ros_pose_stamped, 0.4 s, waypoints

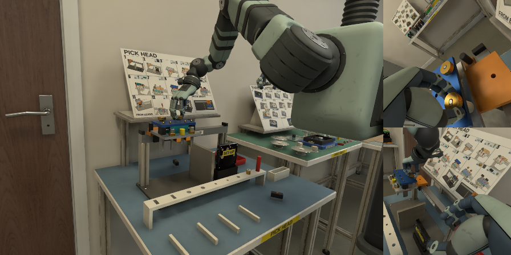R 379 -149 398, -29 50 -82, 87 50 -1, 35, tips 12 15 104, 20 63 105, 5 64 105, -9 34 55. L 479 209 275, -1 -1 -100, 34 -94 0, 19, tips 14 -23 104, 20 -55 105, 6 -55 105, -9 -34 50. Base. Camera -170 629 401, 79 -58 -21, -58 -81 5
right_pose: {position: {x: 0.3786, y: -0.1486, z: 0.3977}, orientation: {x: -0.477, y: -0.825, z: -0.148, w: 0.264}}
right_gripper: {position: 0.0354}
right_thumb: {thumb_x: 0.0124, thumb_y: 0.0155, thumb_z: 0.1042}
right_index: {index_x: 0.0196, index_y: 0.0631, index_z: 0.1052}
right_middle: {middle_x: 0.0054, middle_y: 0.0639, middle_z: 0.1049}
right_ring: {ring_x: -0.0086, ring_y: 0.0341, ring_z: 0.0551}
left_pose: {position: {x: 0.4787, y: 0.2093, z: 0.2750}, orientation: {x: 0.985, y: 0.174, z: -0.003, w: 0.002}}
left_gripper: {position: 0.0191}
left_thumb: {thumb_x: 0.0138, thumb_y: -0.0231, thumb_z: 0.1043}
left_index: {index_x: 0.0202, index_y: -0.0547, index_z: 0.1045}
left_middle: {middle_x: 0.0061, middle_y: -0.0549, middle_z: 0.1045}
left_ring: {ring_x: -0.0088, ring_y: -0.0341, ring_z: 0.0503}
base: {forward: 0.0000, left: 0.0000, turn_left: 0.000}

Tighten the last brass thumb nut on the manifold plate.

right_pose: {position: {x: 0.3782, y: -0.1485, z: 0.3978}, orientation: {x: -0.478, y: -0.825, z: -0.147, w: 0.263}}
right_gripper: {position: 0.0355}
right_thumb: {thumb_x: 0.0125, thumb_y: 0.0154, thumb_z: 0.1042}
right_index: {index_x: 0.0196, index_y: 0.0632, index_z: 0.1051}
right_middle: {middle_x: 0.0054, middle_y: 0.0643, middle_z: 0.1049}
right_ring: {ring_x: -0.0086, ring_y: 0.0342, ring_z: 0.0544}
left_pose: {position: {x: 0.4786, y: 0.2107, z: 0.2756}, orientation: {x: 0.997, y: -0.076, z: -0.002, w: 0.003}}
left_gripper: {position: 0.0044}
left_thumb: {thumb_x: 0.0138, thumb_y: -0.0437, thumb_z: 0.0973}
left_index: {index_x: 0.0187, index_y: -0.0468, index_z: 0.1021}
left_middle: {middle_x: 0.0051, middle_y: -0.0445, middle_z: 0.1011}
left_ring: {ring_x: -0.0088, ring_y: -0.0352, ring_z: 0.0481}
base: {forward: -0.0001, left: 0.0001, turn_left: 0.000}
